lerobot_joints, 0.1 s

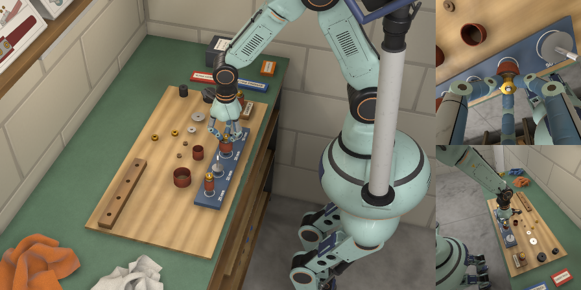R joints -11 16 123 -3 35 162, 376 76 110, -1 0 -100, -85 -53 1, 19, tips 0 -17 146, 15 8 146, -16 9 146. Torso joints 287. Base. Camera 49 1290 1268, 20 -69 -69, -96 -28 0
{"j1.pos": -11.2, "j2.pos": 16.0, "j3.pos": 122.5, "j4.pos": -2.7, "j5.pos": 35.1, "j6.pos": 161.6, "grip.pos": 13, "thumb_x.pos": 0.0, "thumb_y.pos": -16.8, "thumb_z.pos": 145.9, "index_x.pos": 14.6, "index_y.pos": 8.5, "index_z.pos": 146.4, "middle_x.pos": -15.9, "middle_y.pos": 8.8, "middle_z.pos": 146.4, "t1.pos": 287.5, "forward.pos": 0.0, "left.pos": 0.0, "turn_left.pos": 0.0}

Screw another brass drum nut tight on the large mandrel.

{"j1.pos": -11.1, "j2.pos": 15.9, "j3.pos": 122.7, "j4.pos": -2.4, "j5.pos": 35.0, "j6.pos": 167.1, "grip.pos": 3, "thumb_x.pos": 0.0, "thumb_y.pos": -10.9, "thumb_z.pos": 143.4, "index_x.pos": 4.6, "index_y.pos": 6.0, "index_z.pos": 141.9, "middle_x.pos": -6.4, "middle_y.pos": 4.3, "middle_z.pos": 141.9, "t1.pos": 287.5, "forward.pos": 0.1, "left.pos": 0.2, "turn_left.pos": 0.0}
